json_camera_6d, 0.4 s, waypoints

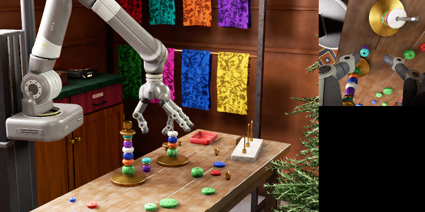R -16 82 1891, 1 97 23, 98 4 -21, 50, tips 0 -38 176, 30 125 157, 0 35 178, -30 124 157. Camera 669, 0 -97 -23
{"arm": {"position": [-0.016, 0.082, 1.891], "rotation": [0.217, -0.224, 0.950, 0.976, 0.037, -0.215], "gripper": 0.050, "thumb": [0.000, -0.038, 0.176], "index": [0.030, 0.125, 0.157], "middle": [0.000, 0.035, 0.178], "ring": [-0.030, 0.124, 0.157]}}

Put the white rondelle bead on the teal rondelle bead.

{"arm": {"position": [0.048, -0.001, 1.938], "rotation": [0.069, -0.229, 0.971, 0.998, 0.012, -0.068], "gripper": 0.050, "thumb": [0.000, -0.038, 0.176], "index": [0.030, 0.125, 0.157], "middle": [0.000, 0.036, 0.178], "ring": [-0.030, 0.124, 0.158]}}
